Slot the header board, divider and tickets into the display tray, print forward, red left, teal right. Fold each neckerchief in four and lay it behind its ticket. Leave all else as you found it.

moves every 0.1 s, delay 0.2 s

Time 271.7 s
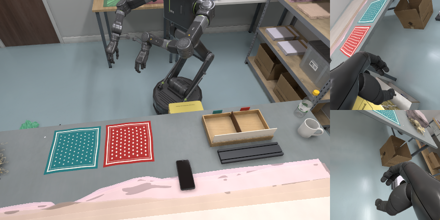C550 R407746576500600499455499411040t515519624i524574625m506575625r490540566l479539559e424693678 L458746551500600500545500589039t515480624i523426625m506426625r490460566l478461560e536685526

B563454511
B562456512
B561456512
B558459511
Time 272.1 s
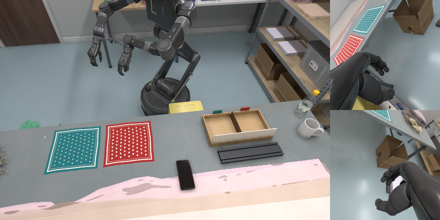C550 R374746567500600499458499409040t515519624i524574625m506575625r490540566l479539559e383693668 L425746543500600500542500591039t515480624i523426625m506426625r490460566l478461560e500685520

B556460510
B554461509
B550463509
B547465509
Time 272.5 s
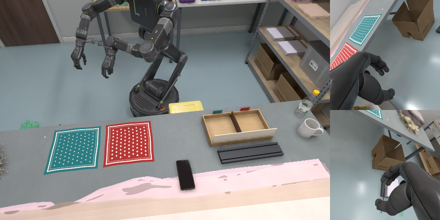C550 R348746558500600499461500408040t515519624i524574625m506575625r490540566l479539559e354693660 L400746535500600500539500592039t515480624i523426625m506426625r490460566l478461560e476685515

B545468508
B541471507
B537473507
L502499500 B532476506
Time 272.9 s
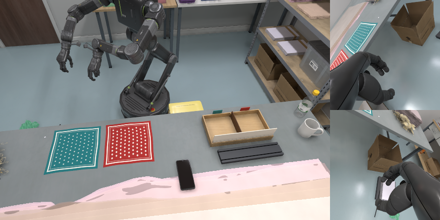C550 R327746551500600499463500407040t515519624i524574625m506575625r490540566l479539559e330693653 L379746530500600500537500593039t515480624i523426625m506426625r490460566l478461560e456685511

B529479505
B524483504
B520486504
B515489503
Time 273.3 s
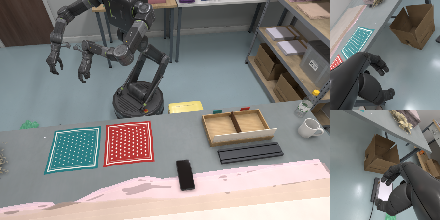C550 R313746546500600499464500407040t515519624i524574625m506575625r490540566l479539559e315693647 L366746525500600500536500593039t515480624i523426625m506426625r490460566l478461560e443685508

B511492502
hold
B504500502
B508503507
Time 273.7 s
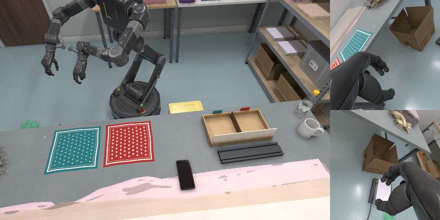C550 R308746543500600499465500406040t515519624i524574625m506575625r490540566l479539559e309693645 L361746523500600500535500594039t515480624i523426625m506426625r490460566l478461560e438685506

B517507514
B526511521
B535515527
B543518534
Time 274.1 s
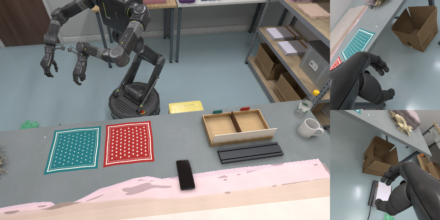C550 R309745534500600499468499405040t515519624i524574625m506575625r490540566l479539559e307693635 L363745516500600500532500595039t515480624i523426625m506426625r490460566l478461560e440685501

B550522540
B555524544
B559526548
B562527550
